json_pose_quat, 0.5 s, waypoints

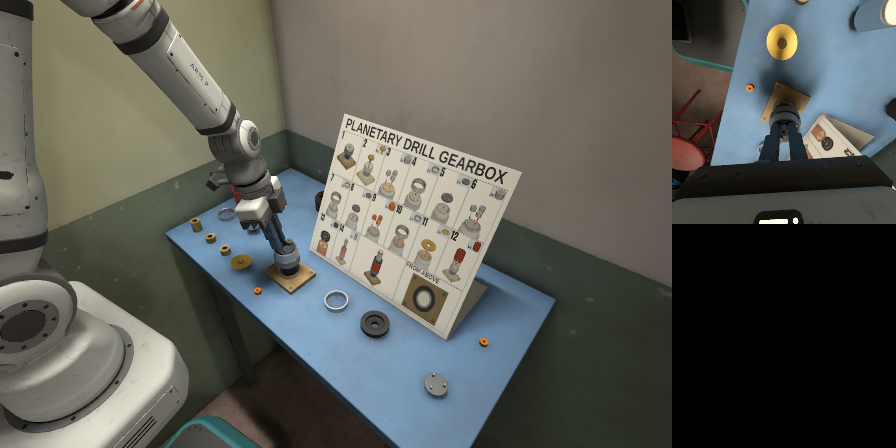R 439 -80 104, 6 -19 -98, 95 31 0, 12. Base. Camera 35 -482 593, 66 42 -63, 51 -86 -3
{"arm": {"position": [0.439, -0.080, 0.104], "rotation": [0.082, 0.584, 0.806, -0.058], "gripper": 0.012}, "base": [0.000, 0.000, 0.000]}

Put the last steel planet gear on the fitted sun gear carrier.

{"arm": {"position": [0.440, -0.080, 0.101], "gripper": 0.009}}
